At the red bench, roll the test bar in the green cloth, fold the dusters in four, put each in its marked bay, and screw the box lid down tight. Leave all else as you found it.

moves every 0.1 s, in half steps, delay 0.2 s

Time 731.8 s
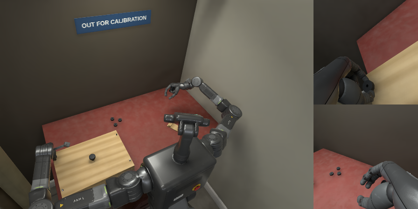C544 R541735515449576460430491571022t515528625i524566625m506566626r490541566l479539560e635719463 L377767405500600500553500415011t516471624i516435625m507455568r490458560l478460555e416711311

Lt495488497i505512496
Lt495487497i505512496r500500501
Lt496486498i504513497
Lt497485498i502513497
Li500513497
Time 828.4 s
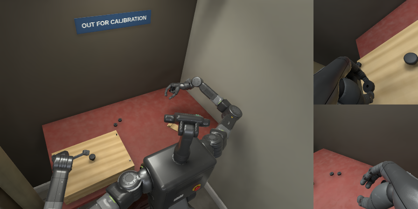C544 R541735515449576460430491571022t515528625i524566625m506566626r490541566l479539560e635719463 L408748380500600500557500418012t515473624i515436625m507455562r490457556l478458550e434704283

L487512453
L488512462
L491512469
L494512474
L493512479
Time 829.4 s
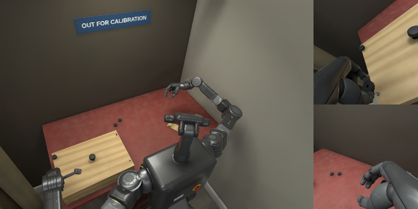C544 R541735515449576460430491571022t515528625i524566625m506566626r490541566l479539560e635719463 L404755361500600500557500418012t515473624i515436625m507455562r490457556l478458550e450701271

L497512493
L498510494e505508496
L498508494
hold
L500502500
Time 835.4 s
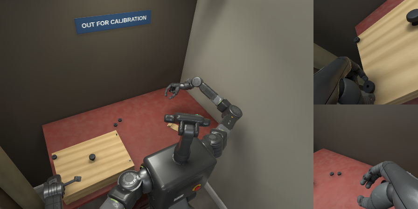C544 R541735515449576460430491571022t515528625i524566625m506566626r490541566l479539560e635719463 L402767360500600501557501418018t515477624i515432625m507455567r490458560l479459554e449702271

Lt498486497i502514496m500500501
Lt497486497
Lt496486497i503514496r500500501l500500501
Lt496485497i504514496m500500501
Lt497484497i505515496
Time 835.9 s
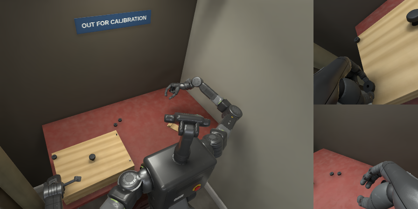C544 R541735515449576460430491571022t515528625i524566625m506566626r490541566l479539560e635719463 L402767360500600501557501418011t514473624i516437625m507455568r490458561l478459555e449702271

Lt498483497
Lt500483497i502516495
Lt501483497
Li498515495
Lt496499500i503501500
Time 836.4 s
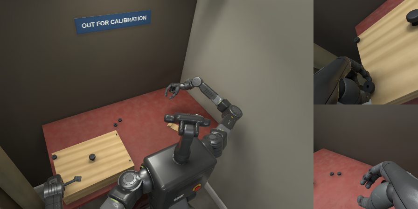C544 R541735515449576460430491571022t515528625i524566625m506566626r490541566l479539560e635719463 L402767360500600501557501418006t505469624i525439626m507455569r490458562l478459555e449702271

L498500501t495502500i504499500
Lt496503500i503498500
Lt501506500i498495500
Lt509508500i491492500
Lt514508500i486493500
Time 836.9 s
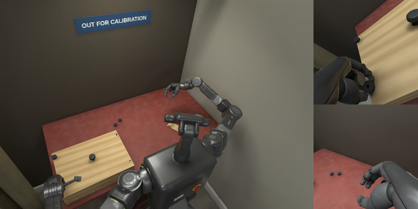C544 R541735515449576460430491571022t515528625i524566625m506566626r490541566l479539560e635719463 L402767360500600501557501418005t498468624i531440625m507455569r490458562l478459555e449702271

Lt514504500i488497500
Lt508498499i493503499
Lt504490498i498510498
Lt502485497i501515497
Lt498486497i502514496
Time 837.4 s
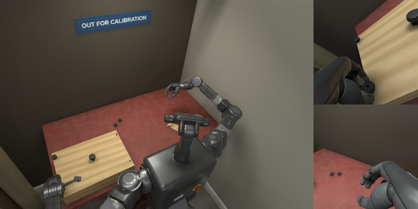C544 R541735515449576460430491571022t515528625i524566625m506566626r490541566l479539560e635719463 L402767360500600501557501418016t514475624i516433625m507455569r490458562l478459555e449702271

Li503514496
Lt498486497
Lt498486497i504514496
Lt497485497i504515496
Lt497484497i504515496
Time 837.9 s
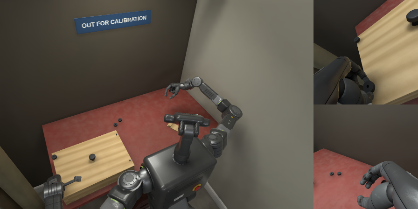C544 R541735515449576460430491571022t515528625i524566625m506566626r490541566l479539560e635719463 L402767360500600501557501418011t513472624i517437625m507455569r490458562l478459555e449702271

Lt499483497i503516495
Lt500483497i501516495
Li499516495
Lt497498500i502503500
Lt495501500i503500500
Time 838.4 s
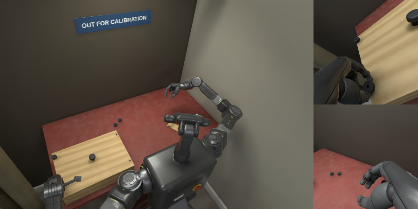C544 R541735515449576460430491571022t515528625i524566625m506566626r490541566l479539560e635719463 L402767360500600501557501418005t504468624i527440626m507455569r490458562l478459555e449702271

Lt495503500i503498499
Lt499505500i500496499
Lt507507500i494493500
Lt513508500i488492500
Lt515506500i486495500
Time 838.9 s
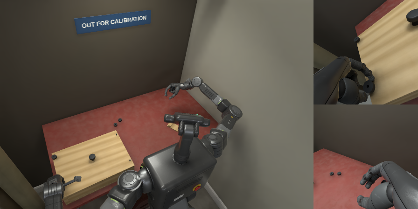C544 R541735515449576460430491571022t515528625i524566625m506566626r490541566l479539560e635719463 L402767360500600501557501418007t498469624i531440625m507455569r490458562l478459555e449702271

Lt510501500i490500500
Lt505493499i496508499
Lt502486497i500514497
Lt502485497i502515497
Lt498487497i502514496
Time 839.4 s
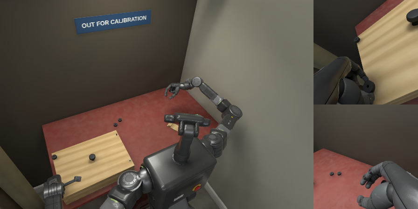C544 R541735515449576460430491571022t515528625i524566625m506566626r490541566l479539560e635719463 L402767360500600501557501418014t514474624i515434625m507455569r490458562l478459555e449702271

Lt498486497i504514496
Lt497486497
Lt497485497i504515496
Lt498484497i504515495
Lt498483497i503516495
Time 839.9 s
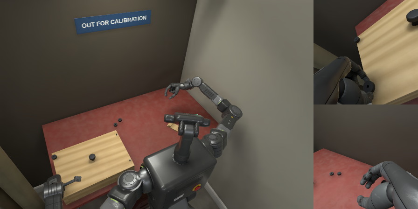C544 R541735515449576460430491571022t515528625i524566625m506566626r490541566l479539560e635719463 L402767360500600501557501418011t512472624i518436625m507455569r490458562l478459555e449702271

Lt499483497i501516495
Lt501483497i499517495
hold
Lt496499500i504502500
Lt495502500i504499499
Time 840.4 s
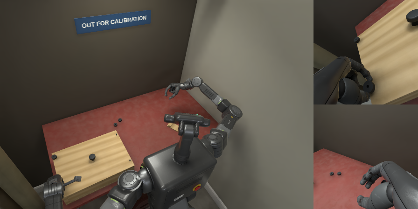C544 R541735515449576460430491571022t515528625i524566625m506566626r490541566l479539560e635719463 L402767360500600501557501418005t503468624i527439626m507455569r490458562l478459555e449702271

Lt497504500i502498499
Lt503507500i497495500
Lt510508500i490493500
Lt515507500i486493500
Lt512503500i488497500
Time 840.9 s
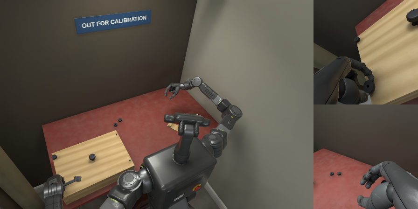C544 R541735515449576460430491571022t515528625i524566625m506566626r490541566l479539560e635719463 L402767360500600501557501418008t499470624i530438625m507455569r490458562l478459555e449702271

Lt507496499i494504499
Lt503488498i499512498
Lt502485497i501516497
Lt498486497i502515497
Li503514496
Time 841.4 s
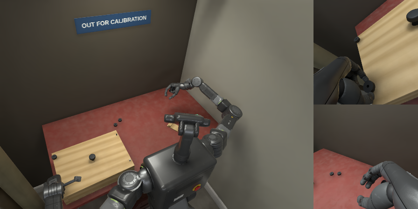C544 R541735515449576460430491571022t515528625i524566625m506566626r490541566l479539560e635719463 L402767360500600501557501418013t514473624i516435625m507455569r490458562l478459555e449702271

Lt498486497i504514496
Lt498485496i504515495
Lt497484497i504515495
Lt497483497i503516495
Lt499483497i502516495
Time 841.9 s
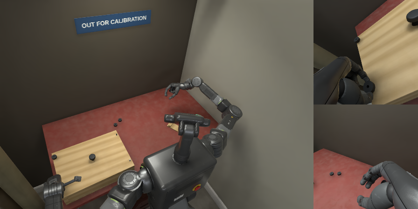C544 R541735515449576460430491571022t515528625i524566625m506566626r490541566l479539560e635719463 L402767360500600501557501418011t511472624i519436626m507455569r490458562l478459555e449702271

Lt501483497i501517495
hold
Lt497498500i502503499
Lt496502501i503500500
Lt496503501i502498500
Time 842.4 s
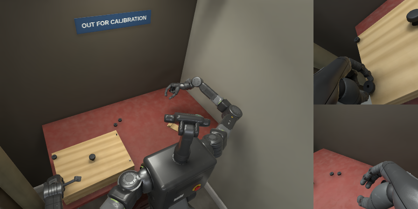C544 R541735515449576460430491571022t515528625i524566625m506566626r490541566l479539560e635719463 L402767360500600501557501418003t502466624i529441625m507455569r490458562l478459555e449702271

Lt501505500i499496500
Lt508507500i492493500
Lt514508500i487493500
Lt514506500i487495500
Lt509500499i492501499
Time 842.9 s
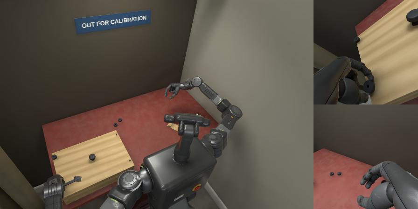C544 R541735515449576460430491571022t515528625i524566625m506566626r490541566l479539560e635719463 L402767360500600501557501418010t501471624i529437625m507455569r490458562l478459555e449702271

Lt504491498i497509498
Lt502485497i500515497
Lt499485497i502515497
Lt498486497
Li503514496
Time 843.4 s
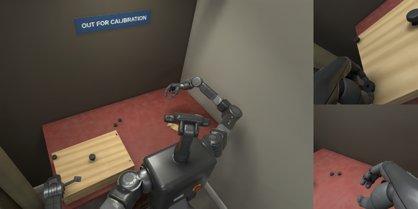C544 R541735515449576460430491571022t515528625i524566625m506566626r490541566l479539560e635719463 L402767360500600501557501418013t514473624i515436625m507455569r490458562l478459555e449702271

Lt498485496i504514495
Lt498484496i504515495
Lt498483497i504515496
L500500500t499483498i503516496
Lt501483498
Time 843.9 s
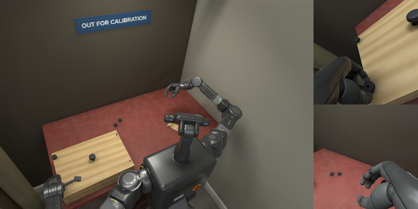C544 R541735515449576460430491571022t515528625i524566625m506566626r490541566l479539560e635719463 L402767360500600501557501418011t509472624i520437625m507455569r490458562l478459555e449702271

Lt502483497i499516495
Lt498498500i503503500
Lt496501500i504501500
Lt496503500i504499499
Lt498504500i501497499
